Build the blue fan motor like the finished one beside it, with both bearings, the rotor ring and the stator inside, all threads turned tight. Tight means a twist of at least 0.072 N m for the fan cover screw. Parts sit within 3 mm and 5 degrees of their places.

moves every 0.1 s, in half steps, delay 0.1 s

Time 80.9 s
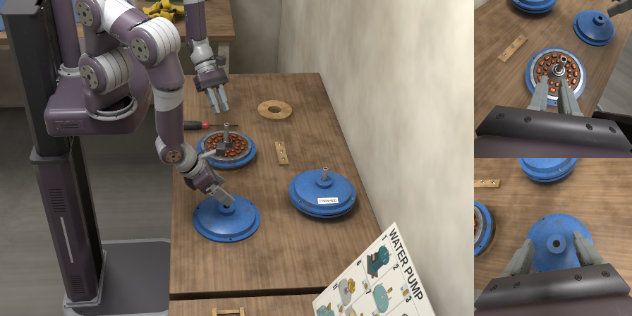C538 R500749529558579520533500405072e461636521 L494740615535574442414501449022e461629649

L498482613503446500500
L496482615500446497500
L498482613497446494500
L497482608497448494500
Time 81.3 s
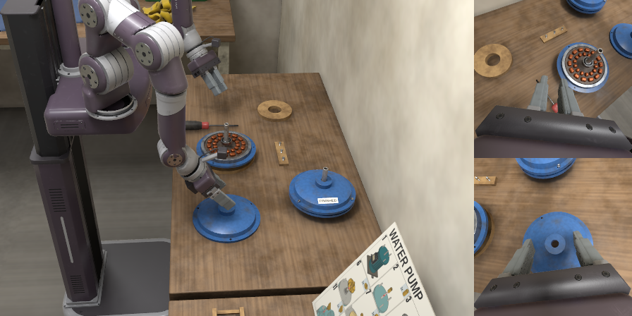C538 R500752529558579519532500405072e462637520 L493736641556574462443501418022e451624659

L498484592497456494500
L498488569497468494500
L498492542498480496500
L498496517
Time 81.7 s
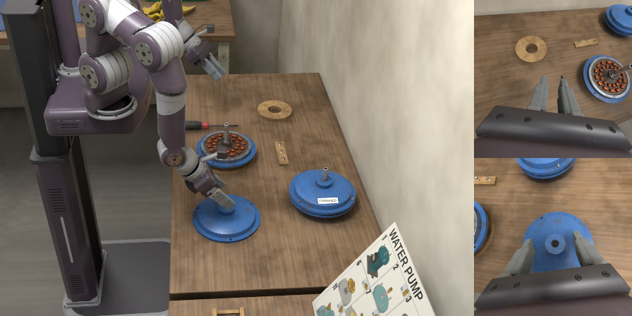C538 R500752529558579519532500405072e462637521 L492733660568570479470500404022e445624666

hold
hold
R510520501
R518540504
